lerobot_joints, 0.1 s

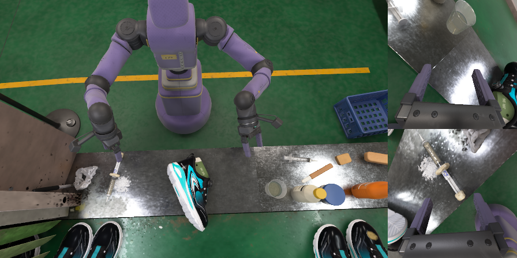R joints 90 34 -41 81 48 -107 -109, 533 -216 80, 45 -10 -89, -65 -71 -25, 68. L joints 73 56 -43 105 34 -80 -97, 535 281 68, 79 23 -57, 53 -73 44, 68. Torso joints 147. Camera 692 66 776, -32 0 -95, 4 100 -1
{"right_j1.pos": 89.9, "right_j2.pos": 34.1, "right_j3.pos": -41.4, "right_j4.pos": 81.3, "right_j5.pos": 47.6, "right_j6.pos": -106.5, "right_j7.pos": -109.3, "right_grip.pos": 100, "left_j1.pos": 73.1, "left_j2.pos": 55.6, "left_j3.pos": -42.7, "left_j4.pos": 105.1, "left_j5.pos": 33.9, "left_j6.pos": -79.5, "left_j7.pos": -97.2, "left_grip.pos": 100, "t1.pos": 147.4}

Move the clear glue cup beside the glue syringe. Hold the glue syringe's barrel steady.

{"right_j1.pos": 92.6, "right_j2.pos": 32.6, "right_j3.pos": -44.7, "right_j4.pos": 74.7, "right_j5.pos": 46.3, "right_j6.pos": -100.9, "right_j7.pos": -121.3, "right_grip.pos": 100, "left_j1.pos": 75.3, "left_j2.pos": 54.7, "left_j3.pos": -45.5, "left_j4.pos": 98.0, "left_j5.pos": 31.0, "left_j6.pos": -71.6, "left_j7.pos": -108.0, "left_grip.pos": 100, "t1.pos": 147.4}
